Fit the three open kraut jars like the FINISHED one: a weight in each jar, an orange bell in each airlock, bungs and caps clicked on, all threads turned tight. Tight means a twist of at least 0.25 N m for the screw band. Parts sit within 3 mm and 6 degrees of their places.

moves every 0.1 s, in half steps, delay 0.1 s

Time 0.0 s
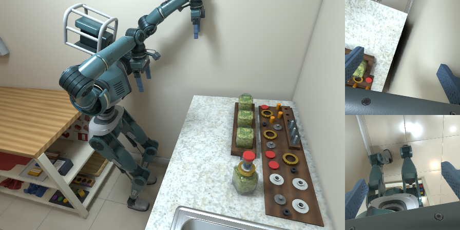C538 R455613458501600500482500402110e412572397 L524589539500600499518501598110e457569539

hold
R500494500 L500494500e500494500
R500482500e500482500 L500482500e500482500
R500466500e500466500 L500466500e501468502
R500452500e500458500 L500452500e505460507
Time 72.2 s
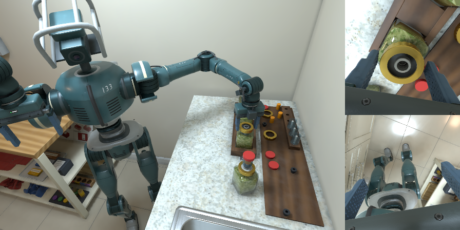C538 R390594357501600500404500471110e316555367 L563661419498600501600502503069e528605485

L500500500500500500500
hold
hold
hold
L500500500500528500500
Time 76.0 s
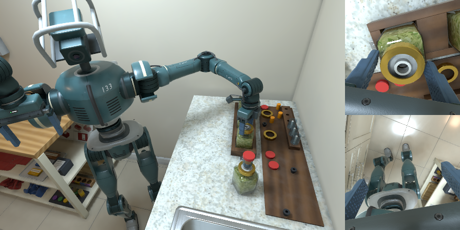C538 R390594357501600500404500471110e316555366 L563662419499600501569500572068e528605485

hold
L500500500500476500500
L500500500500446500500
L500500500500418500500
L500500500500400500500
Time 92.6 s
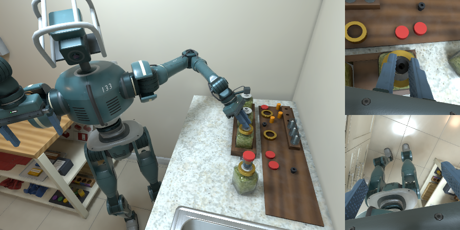C538 R389594357501600499404500471110e316555366 L564656418551578463441500419020e510609508

Re500500500 L496512498501560502500e488446511
L496510498501560502500e495452503
L497508500503552500500e500486500
L497506500503540500500
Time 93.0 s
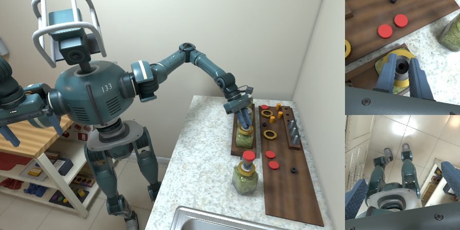C538 R389594357501600500404500471110e316555366 L564656418531577445414499450019e507601510

L500506500503524500500
L500506500
hold
hold
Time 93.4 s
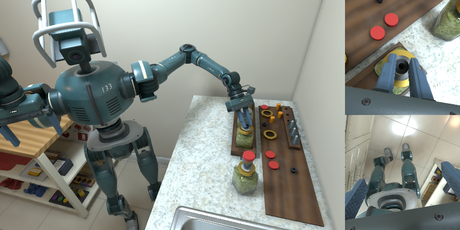C538 R389594357501600499404500471110e316555366 L563656417523577441407499462019e507603510

L502502499500500500500
hold
hold
hold
L500500500
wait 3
L500500500500500500510
L500500500500500500509
hold
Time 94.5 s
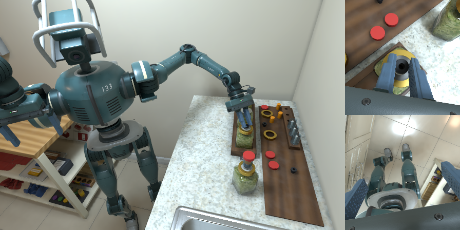C538 R390594357501600500404500471110e316555366 L563656417523577441407498462024e507602510

hold
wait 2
L500482500
L500458500
L498436501
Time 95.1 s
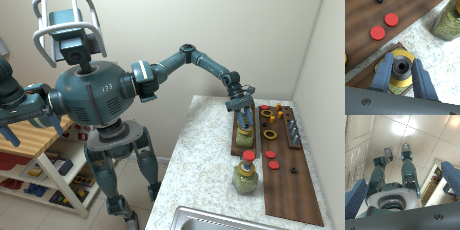C538 R390594357501600500404500471110e316555366 L563655417523577441407498462028e507602510

L500424500e497492502
L500422500e504496495
L500428500e503498498
L500442500500502500500
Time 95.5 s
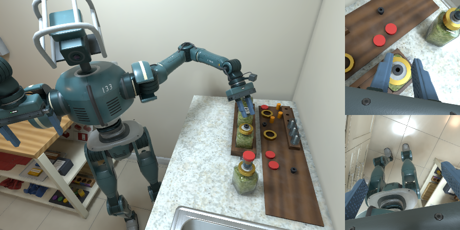C538 R390594357501600500404500471110e316555367 L563641417523577441407499462028e507601511

L500460497
L502480499
hold
hold
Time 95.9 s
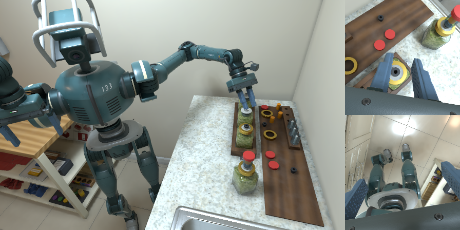C538 R390594357501600499404500471110e316554366 L563630417522578441407499463028e508600510

hold
B497502500
B489507500
B481512500
B480513500
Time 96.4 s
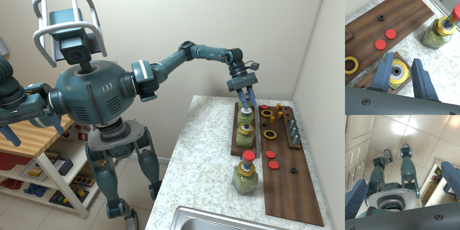C538 R390594358501600500404501471110e317554368 L564630419522578441407499463028e508600512

B488508500
B491506500
L496500491 B486509500
B481512500
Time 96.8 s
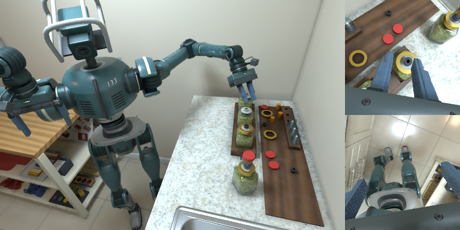C538 R392594366501600499404500471110e319554376 L566630427522577441407499463028e510600519

B485510500
B491506500
B489507500
B483511500
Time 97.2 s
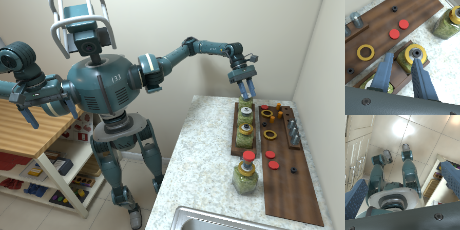C538 R395594375500600499404500471110e321554383 L568630435522577440407498463028e512600527

B481512500
B489508500
hold
hold
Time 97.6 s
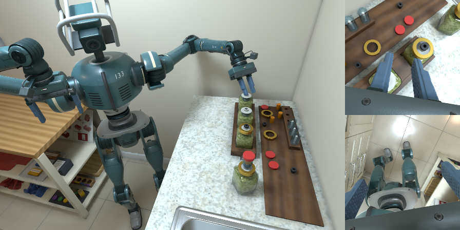C538 R397594382500600499404500471110e323554390 L570630442522577441407498463028e514600534

hold
hold
hold
hold
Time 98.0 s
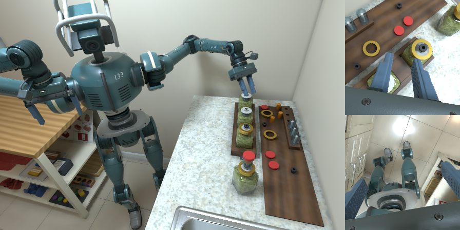C538 R397594381501600499404500471110e323554390 L570630441522577441407499463028e514600533

hold
hold
hold
L503490500501500502540
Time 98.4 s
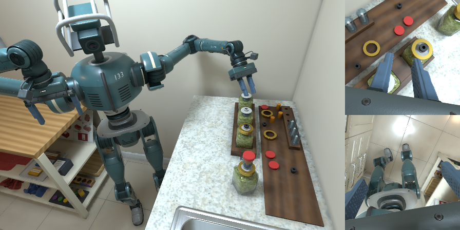C538 R397594380501600500404500471110e323554390 L570630441522577441407499463028e514600533

L508482497504498502540
L517504493511494505540
L526534492517490507532
L538558491523486508500
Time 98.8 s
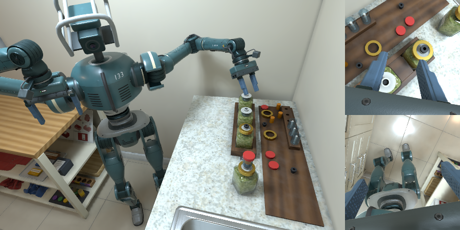C538 R396594381501600499404500471110e323554390 L572629440522580444408498461049e517598531

L542572490525484512500
L544578489526484513500
L544578489528484515500
L544576489526482516500
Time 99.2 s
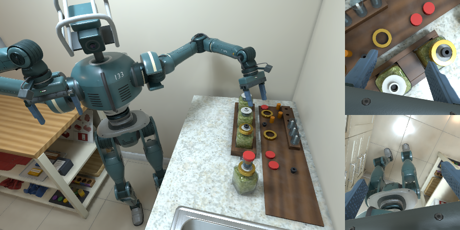C538 R397594380501600499404500471110e323554390 L579641439520589460412498453072e527595521

L542576487526482516500
L541576489526484516500
L541574489524484517500
L541570489521484517500
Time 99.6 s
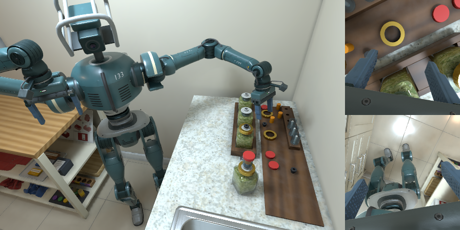C538 R397594380501600499404500471110e323554390 L589660436511598483419499441072e537598504

L538566488520486515500
L529554492518488512500
L520538493513492508500
L512518496506496505500
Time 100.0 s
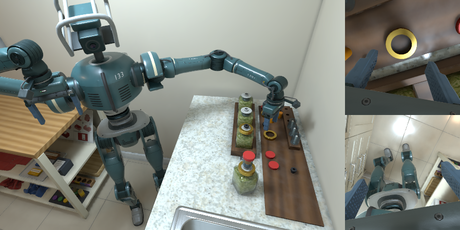C538 R397594380501600499404500471110e323554390 L597674434500600498426499432072e543607486

hold
hold
hold
L499520498500500497496
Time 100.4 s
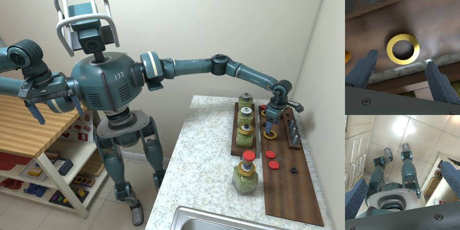C538 R397594380501600499404500471110e323554390 L599676433497600501427499431072e544609481

L498540497
L498550497
L500548500
L500542500
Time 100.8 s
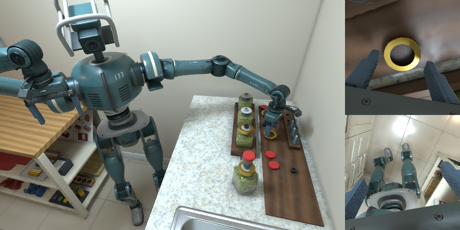C538 R397594380501600500404500471110e323554390 L598683433499600501428500431068e544611480

L500532500
L500516500
hold
L500500500
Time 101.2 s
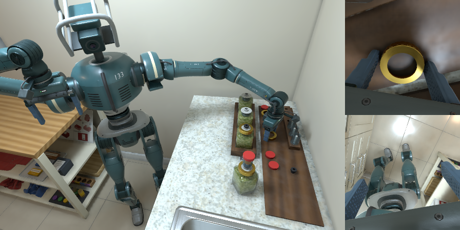C538 R397594380501600500404500471110e323554390 L598690433499600501428500431068e544613478

L500500500500500500480
hold
hold
hold
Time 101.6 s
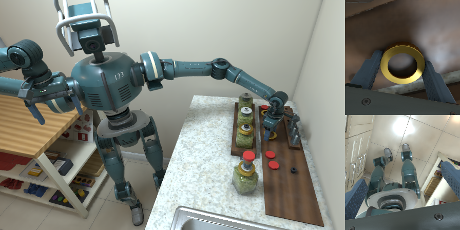C538 R397594380501600500404500471110e323554390 L598690433499600501428500431060e544613478

hold
hold
L500468500
L500434500
L500406500
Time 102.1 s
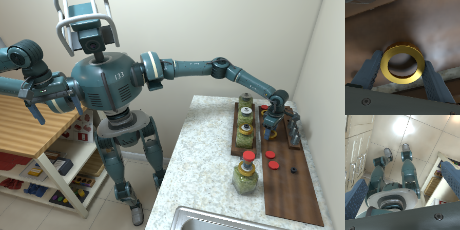C538 R397594380500600500404500471110e323554390 L598685433499600501427500431059e544612479

L500396500500498500500
L499392506500494500500
L495394511500484500500
L493400525499464498500
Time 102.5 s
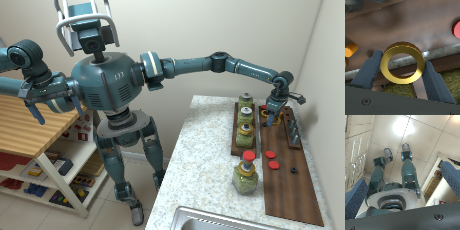C538 R397594380500600500404500471110e323554390 L598663433499600501430500429059e544607483

L488414538499442498500
L484438550499420498500
L481460560499406498500
L479480564499400496500e481488564
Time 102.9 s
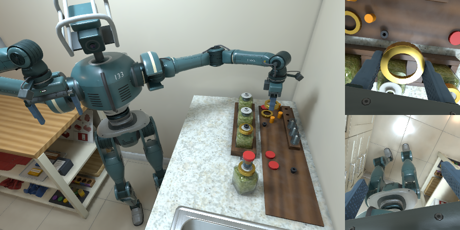C538 R397594380501600500404500471110e323554390 L596648440501600501462501408059e542603492

L477492565499400496500e479496564
L477500565500400497500
L479500564500398497500
L477500565503398498500
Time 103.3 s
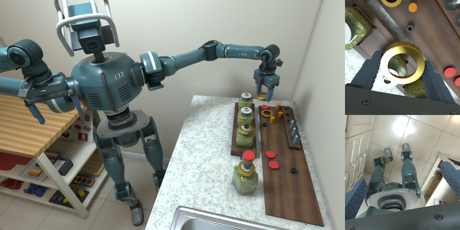C538 R397594380501600499404500471110e323554390 L591645454504600503534502406059e537600505

L477498565503398498500
L477500565503398498500
L477500565504398499500e473496538
L474502564504400499500e477500533
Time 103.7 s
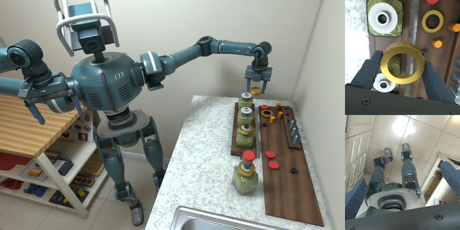C538 R397594380501600500404500471110e323554390 L586645468502600509590502455059e531598515

L475506562503404500500e477496530
L479522554503416500500e478496528
L484538543504432502500e482502523
L491548526503456500500
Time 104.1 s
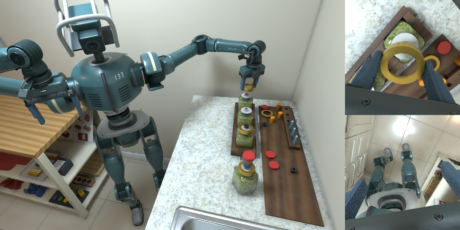C538 R396594381501600500404500471110e323555390 L581648482494599512596502529059e526597522

L496548512500478500500
L498530504
hold
L499500498500500500500
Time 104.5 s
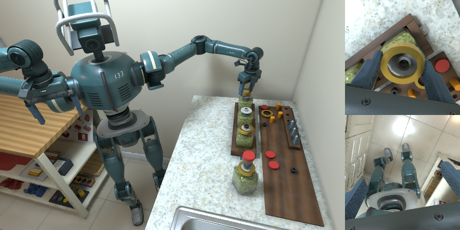C538 R397594380500600500404500471110e323554390 L580656485492599512590502544059e524598524

hold
hold
L508508494
L515516490
L511516492
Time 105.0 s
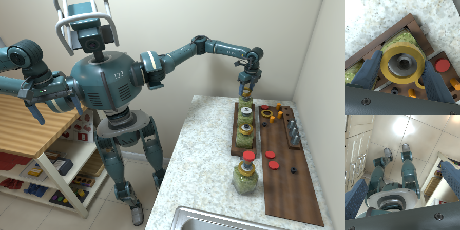C538 R397594380501600500404500471110e323554390 L580656484492599512590502544059e525598523

L503510498
L500504503
L496502505499500498500
L496504505488500494500
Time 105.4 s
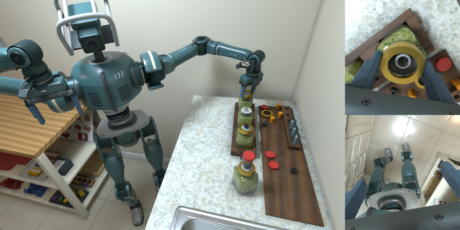C538 R397594380501600500404500471110e323554390 L582658483492599512590502544059e526598522

L498506501478500489500
L500504500483500493500
L500502497
L502504499500500500500
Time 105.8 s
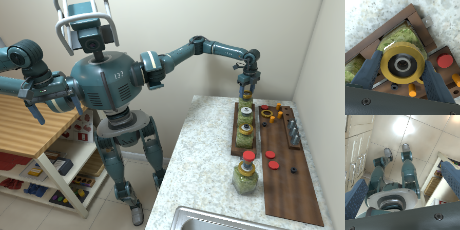C538 R396594381501600499404500471110e323554390 L581659484498600501590502543059e522599527

L502506499
L500506500
hold
hold
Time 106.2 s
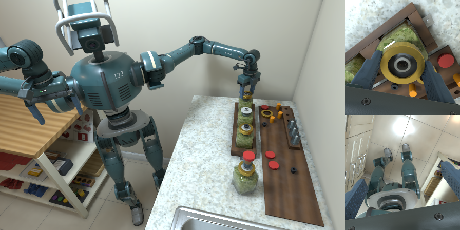C538 R397594380501600500404500471110e323554390 L581660484497600501590502543059e522599527

hold
L500502500500528500500e498504501
L500502500500558500500
L500504500500584500500e500504500
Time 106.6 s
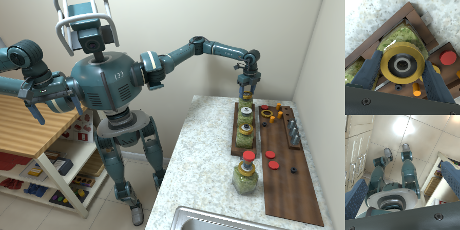C538 R397594380501600500404500471110e323554390 L581660484497600501593502537059e522599527

L500504500500602500500
L500504500500610500500e500506500
L500504500500612500500
L500504500500612500500e496510505
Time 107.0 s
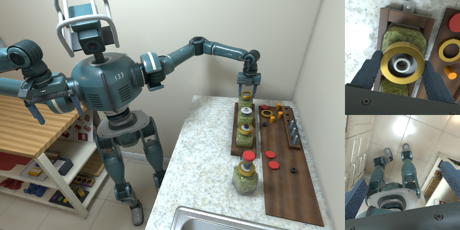C538 R396594380501600500404500471110e323555390 L581660484498600501595503468059e522600527

L500504500500612500500
L500504500500610500500
L500504500500610500500e498502501
L500504500500612500500
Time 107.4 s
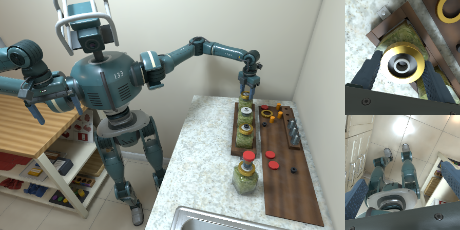C538 R396594380501600500404500471110e323554390 L581661484498600501532502405059e522600527

L500504500500612500500e500506500
L500504500500610500500
L500504500500610500500e501508502
L500504500500612500500
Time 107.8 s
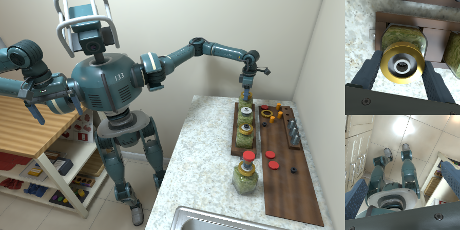C538 R396594380501600500404500471110e323555390 L581661484499600501453500412059e521601527

L500504500500612500500e498504501
L500504500501612502500
L500504500501612502500
L500504500500610500500e502500499
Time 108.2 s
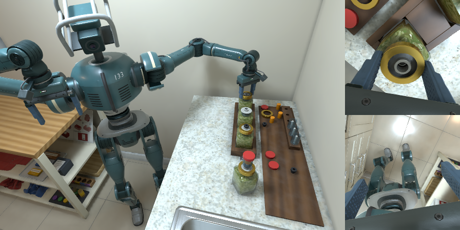C538 R396594380501600500404501471110e323555390 L581661484498600501403499475059e521602527

L499504498500610500500
L499504498501612502500e502506499
L499504498501612502500
L500504500500612500500e503502498
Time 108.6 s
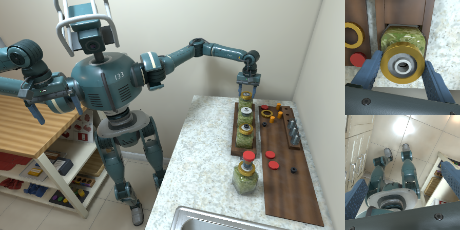C538 R397594380501600500404500471110e323555390 L581661484498600500411498545059e521602527

L500504500501612502500
L499504498501610502500e502504499
L499504498500608500500
L500504500501598502500e502504499
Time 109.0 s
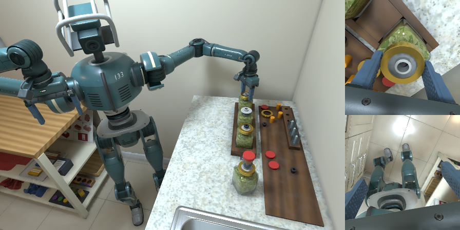C538 R397594380501600500404500471110e323554390 L581661484498600500481500598059e522603527

L500504500501580502510
L500502500500546500500
L500502500500518500500
hold
